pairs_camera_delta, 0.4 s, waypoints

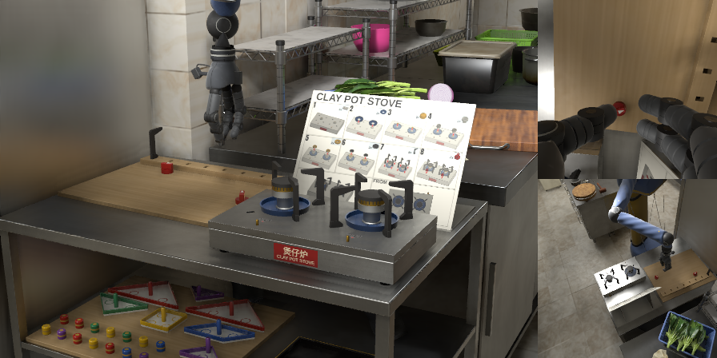R -110 -117 2050, 0 96 27, 47 -24 85, 22, tips 0 -23 177, 15 22 178, -15 22 178. Base. Camera 1450, -2 -96 -29

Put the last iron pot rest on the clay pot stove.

position x=-65 y=-21 z=+98 rotation rx=+1.0 ry=-28.4 rz=-8.0 grip=+1 thumb thumb_x=+0 thumb_y=+0 thumb_z=+0 index index_x=+0 index_y=+0 index_z=+0 middle middle_x=+0 middle_y=+0 middle_z=+0 | base forward=+0 left=+0 turn_left=+0.0
